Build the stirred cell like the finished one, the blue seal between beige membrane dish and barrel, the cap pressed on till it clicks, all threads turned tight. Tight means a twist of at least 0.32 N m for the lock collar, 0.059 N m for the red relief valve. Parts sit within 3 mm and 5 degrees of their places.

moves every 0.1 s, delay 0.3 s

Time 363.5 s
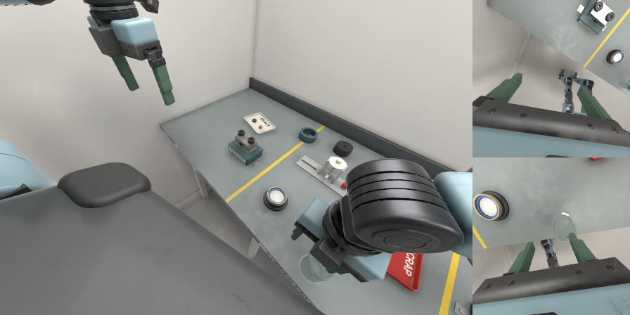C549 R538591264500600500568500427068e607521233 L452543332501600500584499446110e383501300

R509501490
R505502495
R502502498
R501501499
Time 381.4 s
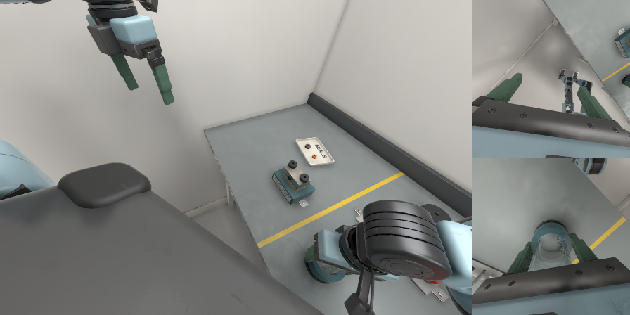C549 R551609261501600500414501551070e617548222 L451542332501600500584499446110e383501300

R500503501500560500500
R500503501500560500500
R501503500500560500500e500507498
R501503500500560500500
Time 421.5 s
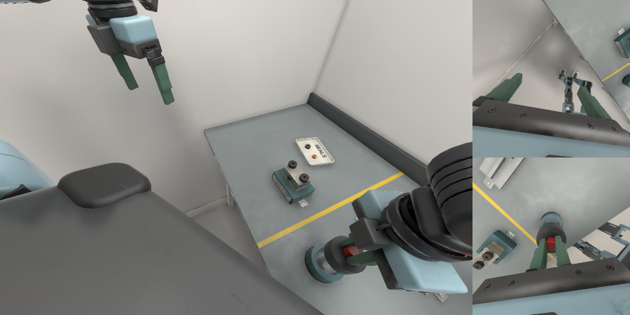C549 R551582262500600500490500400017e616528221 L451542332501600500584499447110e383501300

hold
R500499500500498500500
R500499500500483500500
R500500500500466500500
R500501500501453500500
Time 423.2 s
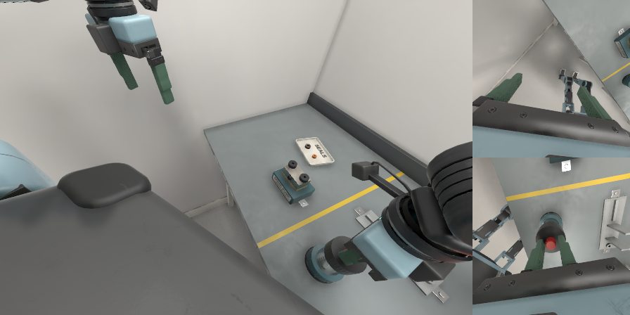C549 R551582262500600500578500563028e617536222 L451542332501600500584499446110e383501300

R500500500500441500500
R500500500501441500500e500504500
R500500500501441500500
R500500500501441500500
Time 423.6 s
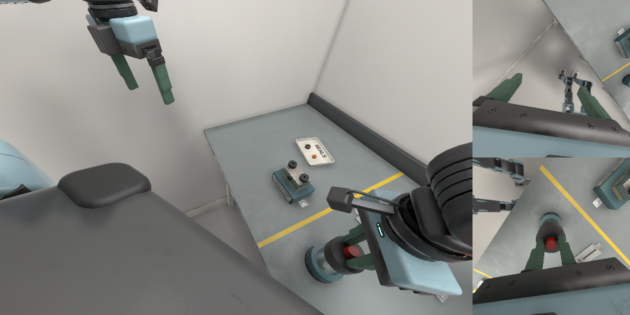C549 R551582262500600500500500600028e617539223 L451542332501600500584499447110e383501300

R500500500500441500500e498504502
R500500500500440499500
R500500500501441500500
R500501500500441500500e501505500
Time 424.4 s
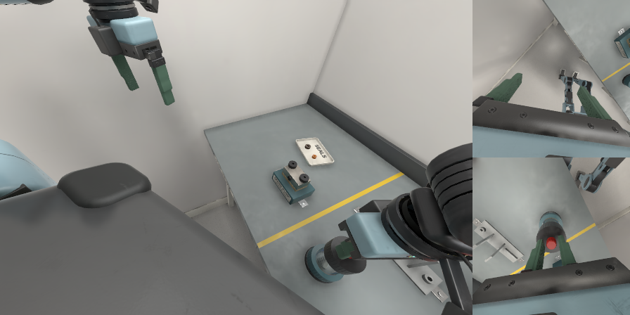C549 R551582262500600500402500479028e616543224 L452543332501600500584499447110e383501300

R500500500501490500500
R500500500500498500500
R500500500500502500500
R500501500500518500500
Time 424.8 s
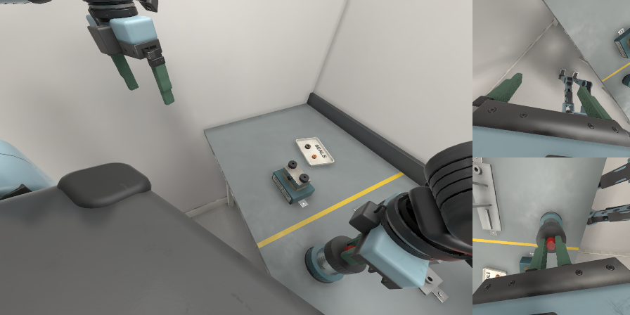C549 R551582262500600500427500431017e616543223 L451542332501600500584499447110e383501300

R500502500500536500490e500495499
R500502500500548500500e503485496
R500502500500555501500e503484495
R500502500499559501500
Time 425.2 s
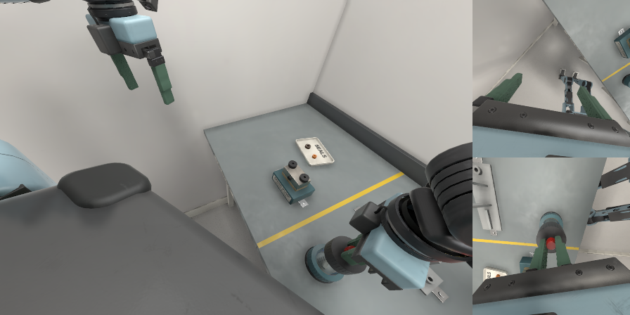C549 R551582262500600500416500445017e616542223 L451542332501600500584499447110e383501300

R500502500499560500500
R500502500500560500500
R500502500500559500500e501494498
R500502500500559500500
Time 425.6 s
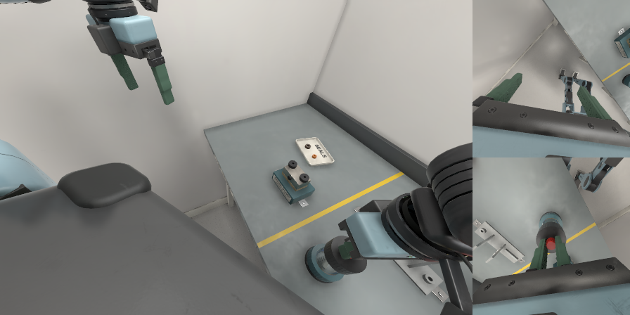C549 R551582262500600500403500525016e617537223 L451542332501600500584499446110e383501300

R501502500500559500500
R501502500500560501500e500495498
R501502500500560500500
R500502500499560500500
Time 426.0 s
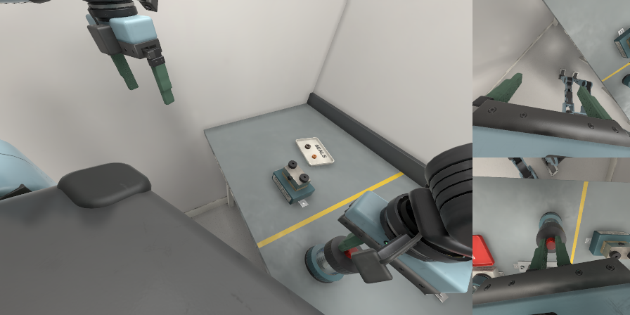C549 R551582262501600501458500591016e617535222 L452542332501600500584499446110e383501300

R500502500499559500500e501495499
R501502500500559500500
R501502500500559500500
R501502500500560500500e500492498
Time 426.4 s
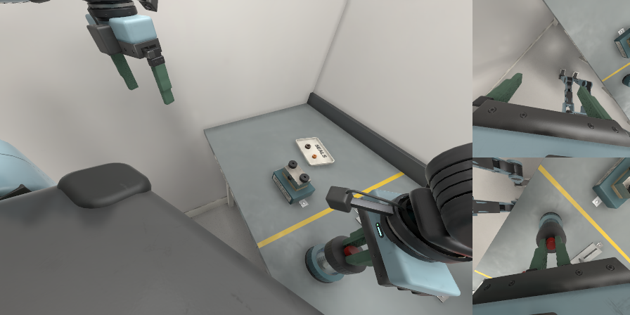C549 R551582262501600500545500589016e616532222 L451542332501600500584499446110e383501300

R500502500500558500500
R500502500500544500500
R500502499499528501500
R500502499499521501500
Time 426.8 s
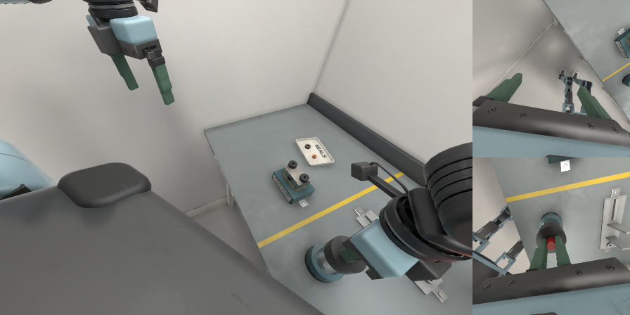C549 R551583262501600500598499521016e616530222 L452543332501600500584499446110e383501300

R500502499500520500500
R500502499500519500500
R500502499499520500500e501496499
R500502499499533500500
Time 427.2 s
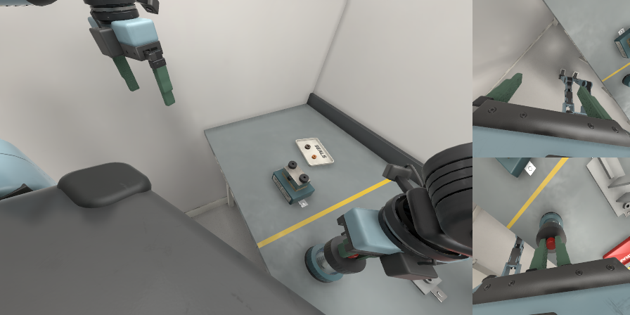C549 R551583262501600500597499477016e616529221 L452543332501600500584499446110e383502300

R500502499500548500500
R500502499500556500500
R500502499499558501500e499492498
R500502499499554500500
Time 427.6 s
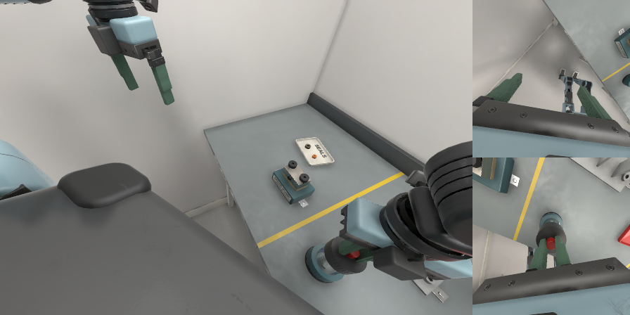C549 R551582262501600500578499437016e616526221 L451542332501600500584499447110e383501300

R500502499500548500500
R500502499500531500500
hold
hold
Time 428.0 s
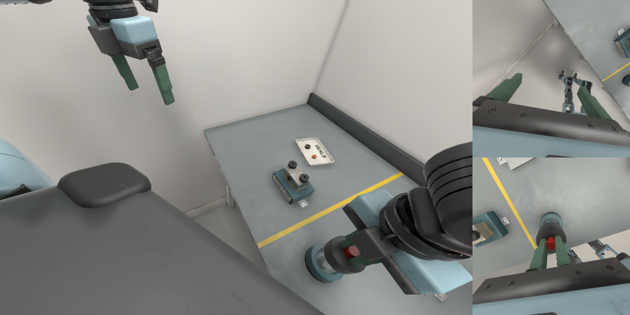C549 R551583262501600500506500400016e616524220 L452543332501600500584499446110e383501300

R500500500500500500500
hold
hold
hold
R500500500500500500512
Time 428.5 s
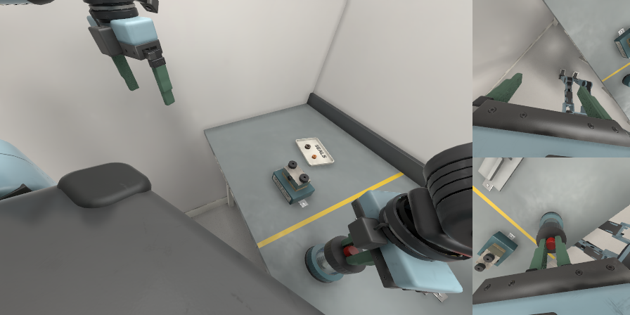C549 R551583262501600500487500401016e616524220 L452543332501600500584499447110e383501300

hold
hold
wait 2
R500500500500494500500
R500501500500486500500
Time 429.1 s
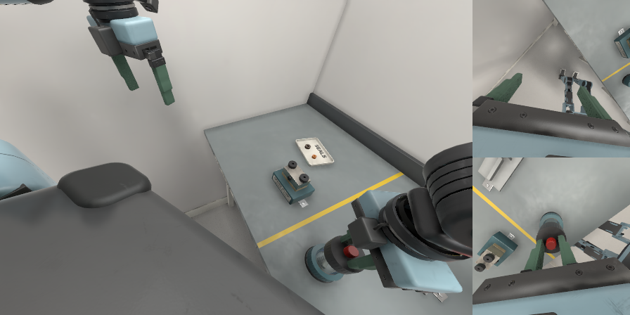C549 R551583262501600500487500401028e616524221 L452543332501600500584499447110e383501300

R500501500500471500500
R500500500500454500500
R500500500500444500500e501506501
R500500500500441500500
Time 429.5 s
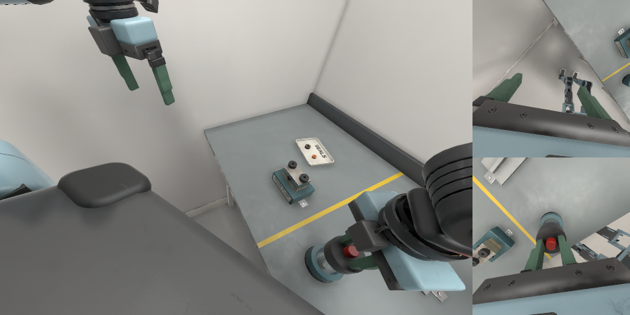C549 R551583262501600500511500401028e616525221 L452543332501600500584499446110e383501300

R500500500500441500500
R500500500500441500500e500504501
R500500500500441500500
R500500500500441500500
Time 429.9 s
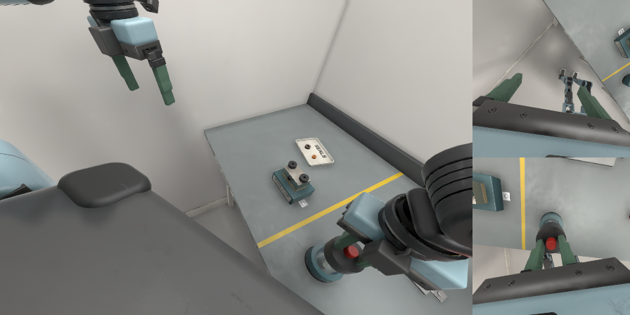C549 R551583262501600500583500444028e616529221 L452543332501600500584499446110e383502300

R500500500500441500500
R500500500500441500500e500505501
R500500500500441500500
R500500500501441500500
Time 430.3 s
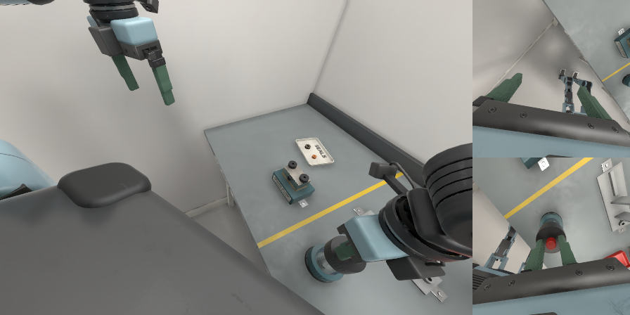C549 R551583262500600500596500529028e617531222 L452543332501600500584499446110e383502300

R500500500501441500500e499505501
R500500500500441500500
R500499500500441500500
R500500500501441500500e500503500
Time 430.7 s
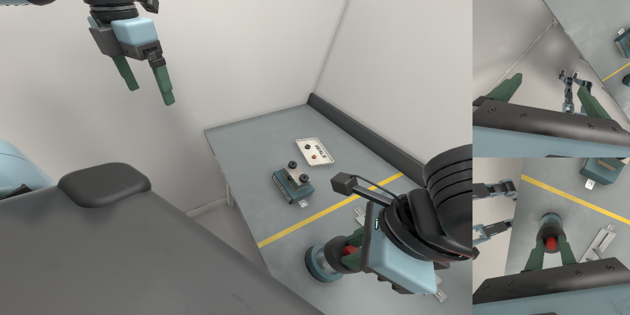C549 R551583262500600501537499593028e617534222 L452543332501600500584499446110e383502300

R500500500501451500500
R500500500500467500482
R500500500500482500500
hold
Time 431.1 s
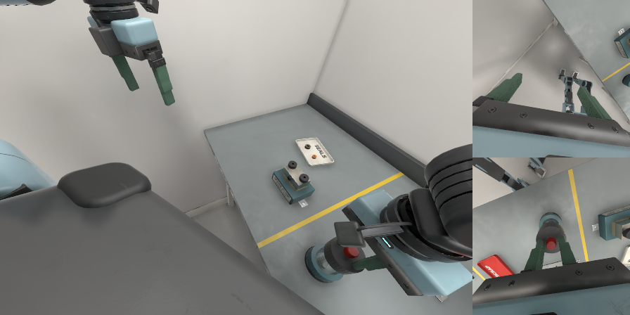C549 R551583262500600501456499590028e617535222 L452543332501600500584499447110e383501300

hold
hold
R500500500500508500500
R500501500500520500490
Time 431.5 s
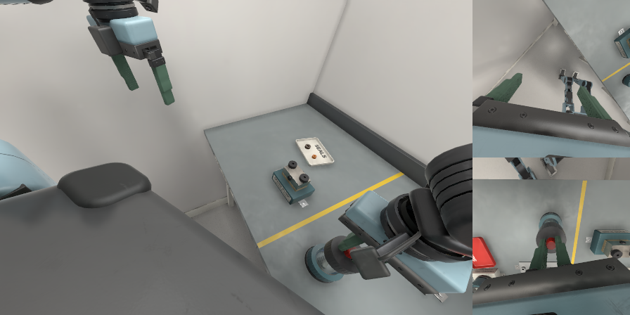C549 R551583262500600500442500581017e617536222 L452543332501600500584499446110e383501300

R500502500500535500500
R500502500500547500500
R500502500499555500500e499493500
R500502500499558500500
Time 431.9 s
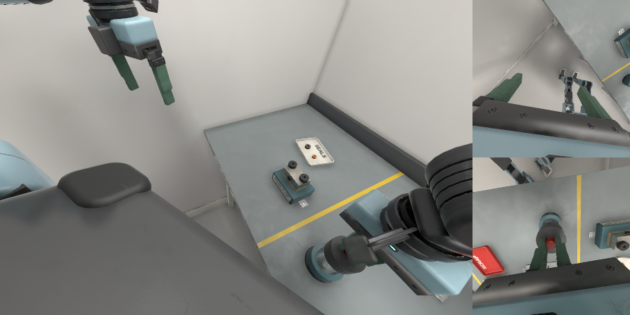C549 R551583262500600501468499595016e617536222 L452543332501600500584499447110e383501300

R500502500500559500500
R500502500500560500500
R500502500499559500500e498493501
R500502500499559500500
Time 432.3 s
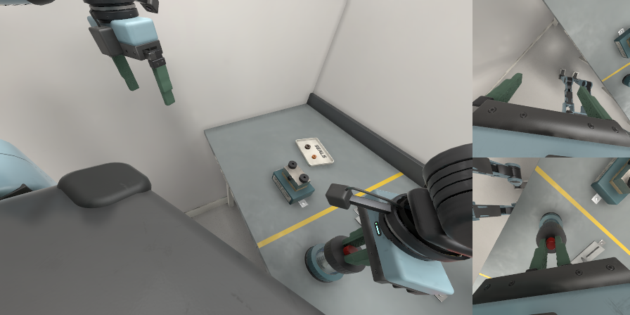C549 R551583262500600501550499586016e617533222 L452543332501600500584499446110e383502300

R500502500499553500500
R500502500500542500500
R500502500500533500500
R500502500499530501500e500497499
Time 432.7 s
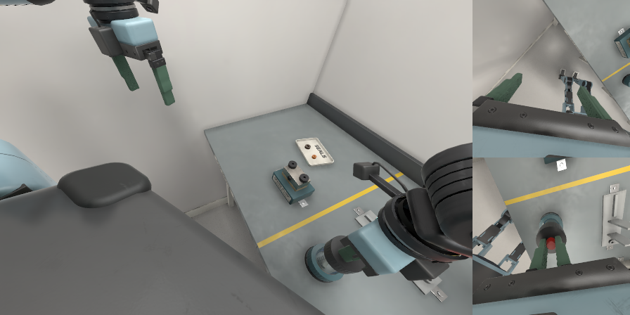C549 R551583262501600500598499519016e616531222 L452543332501600500584499446110e383502300

R500502500499529501500
R500502500500529500500
R500502500500530500500
R500502500499530500500
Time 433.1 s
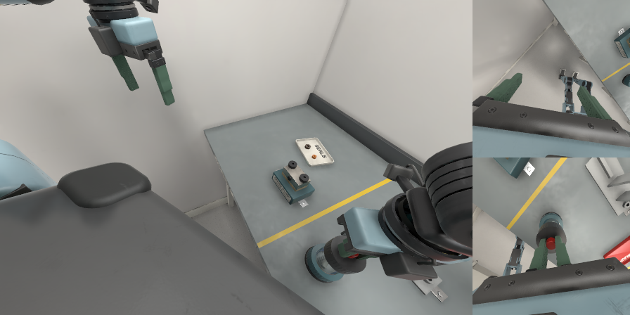C549 R551583262501600500596499472016e616529222 L452543332501600500584499447110e383501300

R500502500499530501500e499494499
R500502499500529501500
R500502499500529500500
R500502499499529500500
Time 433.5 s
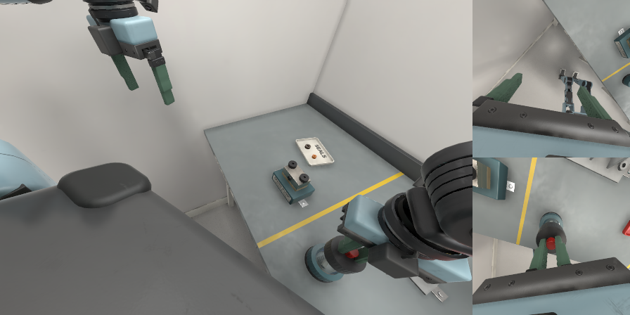C549 R551583262501600500575499433016e616528221 L452543332501600500584499446110e383501300

R499502500499523500500
R500502500500511500500
hold
hold
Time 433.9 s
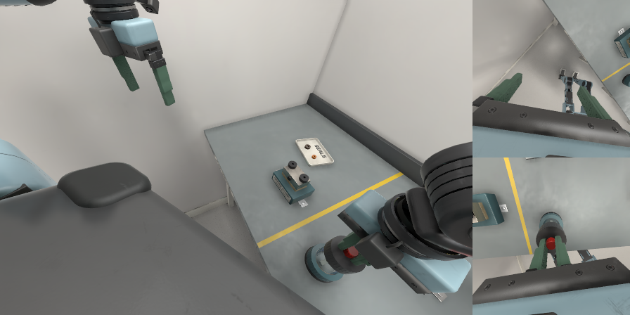C549 R551583262501600500543499410016e616526221 L452543333501600500584499446110e383502300

R500503500499510500500
R500504500499519500500
R500504500500522500500
R500504499500522500500
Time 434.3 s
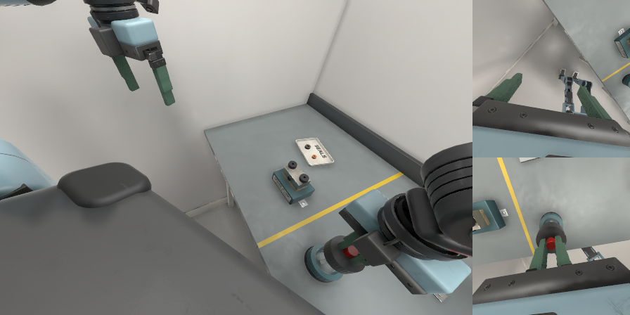C549 R551583262501600500535499406016e616526221 L452543333501600500584499446110e383502300

R500504499499522500500
R500504499499521500500
R500504500500513500500
hold
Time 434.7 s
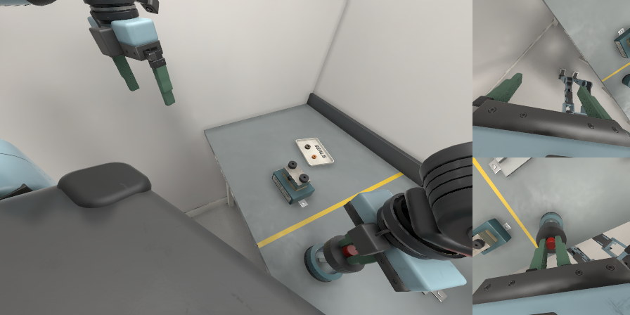C549 R551583262501600500503500400016e616526221 L452543333501600500584499446110e383502300

hold
R500502500
R500501500499500500512
hold
hold
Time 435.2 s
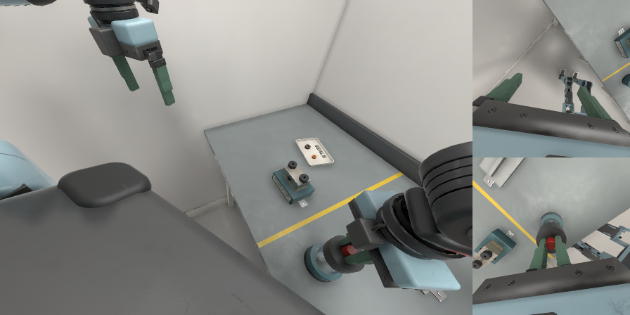C549 R551583262501600500492500400016e616525221 L452543333501600500584499446110e383502300

hold
R500499500
R500494500
R501487499e500490496
R504480498500496500500e501486492
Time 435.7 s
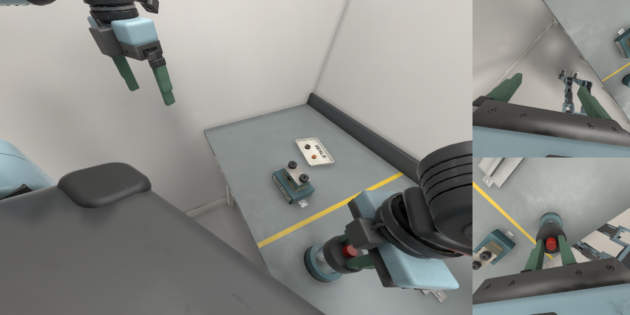C549 R551583262501600499492499400028e616525222 L452543333501600500584499447110e383502300

R510476496500489500500
R524476491501480500500
R537480486501472500500
R544485482500467500500
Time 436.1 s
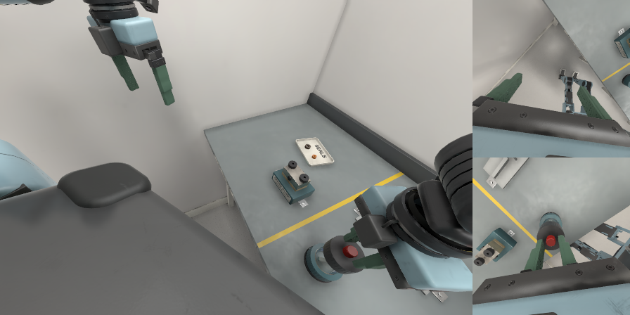C549 R552576262501600499497499400028e616520218 L452543332501600500584499447110e383501300

R544489482500467500500
R538491485500473500500
R530494489500480499500
R520496493500487499500
